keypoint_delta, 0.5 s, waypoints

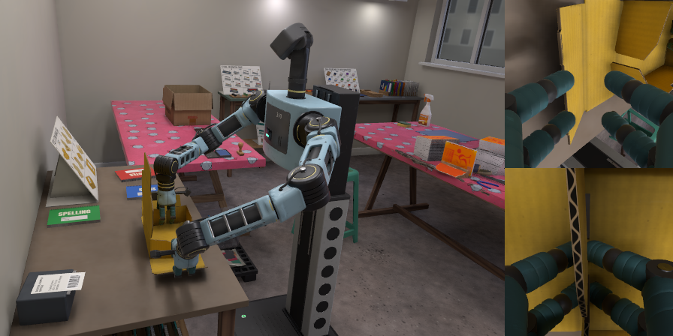R -275 714 1345, -1 100 0, 35 0 -94, 0, tips 19 -9 128, 19 4 127, -19 4 127, -19 -8 128. L -160 646 992, -23 71 67, -22 -71 67, 21, tips 19 19 131, 19 -19 131, -19 -19 131, -19 19 131. Base. Camera 729, 2 34 94, 100 -6 0

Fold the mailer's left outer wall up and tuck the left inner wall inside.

R498510500504500500504500500t500520489i500472479m500472479r500532477 L506519506495494503495496505t500500500i500499500m500500500r500501500 B500500500
